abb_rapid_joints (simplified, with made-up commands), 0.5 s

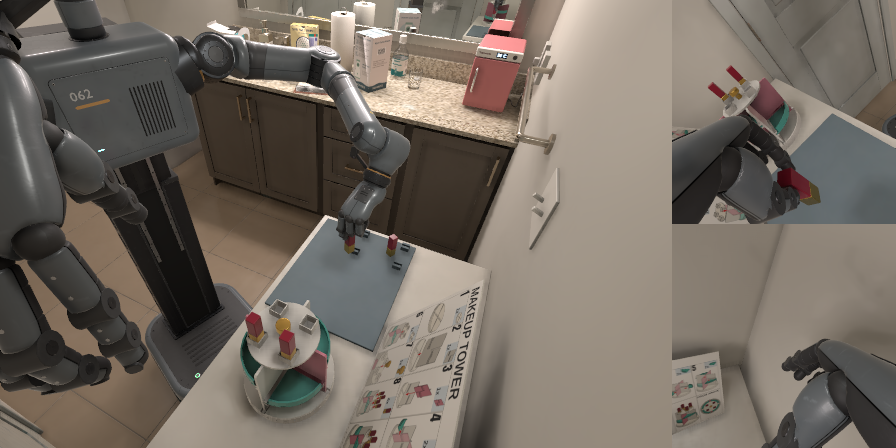R joints 103 49 -58 47 -107 94 -129, 702 -169 578, -3 23 -97, 86 -49 -14, 96, tips 17 -13 122, 29 106 123, 6 107 125, -18 107 121. L joints 27 78 -34 106 110 -63 -59, 506 290 181, 0 0 -100, -18 98 0, 5, tips 16 -32 123, 25 -62 125, 6 -45 64, -13 -42 57. Torso joints 767. Camera 910 -172 769, -52 52 -68, 69 72 3
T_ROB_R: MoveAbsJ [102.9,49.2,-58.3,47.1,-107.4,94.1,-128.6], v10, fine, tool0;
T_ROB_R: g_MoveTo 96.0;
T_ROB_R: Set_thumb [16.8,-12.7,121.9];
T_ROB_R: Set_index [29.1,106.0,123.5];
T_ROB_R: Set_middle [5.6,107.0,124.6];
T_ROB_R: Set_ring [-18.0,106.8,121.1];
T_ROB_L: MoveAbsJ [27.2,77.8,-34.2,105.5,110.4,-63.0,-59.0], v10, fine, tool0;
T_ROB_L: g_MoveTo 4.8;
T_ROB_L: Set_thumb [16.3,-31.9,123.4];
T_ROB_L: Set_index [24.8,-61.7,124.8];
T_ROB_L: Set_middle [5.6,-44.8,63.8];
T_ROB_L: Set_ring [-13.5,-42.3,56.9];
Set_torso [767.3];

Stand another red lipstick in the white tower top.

T_ROB_R: MoveAbsJ [102.7,49.3,-58.3,47.4,-107.3,94.0,-128.5], v10, fine, tool0;
T_ROB_L: MoveAbsJ [41.4,69.0,-42.2,115.7,91.2,-58.2,-21.0], v400, fine, tool0;
T_ROB_L: g_MoveTo 0.0;
T_ROB_L: Set_thumb [18.2,-41.6,121.3];
T_ROB_L: Set_index [23.9,-52.8,122.1];
T_ROB_L: Set_middle [5.6,-44.9,63.8];
T_ROB_L: Set_ring [-13.3,-41.5,57.4];
Set_torso [768.2];
